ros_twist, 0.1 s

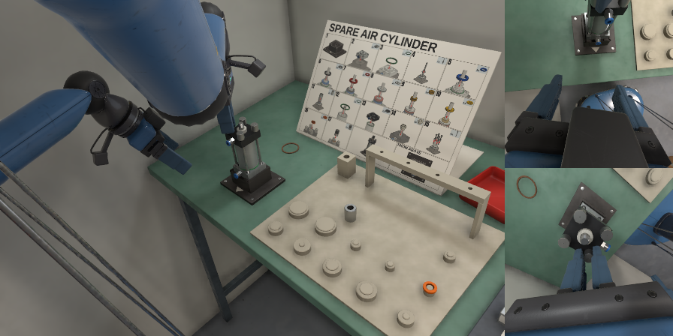R 477 165 973, -1 0 -100, -80 -60 1, 15. L 354 205 954, 46 -20 -86, -39 -92 0, 80. Base. Camera -8 -416 1431, 53 58 -61, 64 -75 -15

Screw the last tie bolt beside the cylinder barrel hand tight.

right_twist: {linear: {x: 0.000, y: 0.000, z: 0.000}, angular: {x: 0.00, y: 0.00, z: -2.16}}
right_gripper: {position: 0.010}
left_twist: {linear: {x: 0.000, y: 0.000, z: 0.000}, angular: {x: 0.00, y: 0.00, z: 0.00}}
left_gripper: {position: 0.080}
cmd_vel: {linear: {x: 0.000, y: 0.000}, angular: {z: 0.00}}
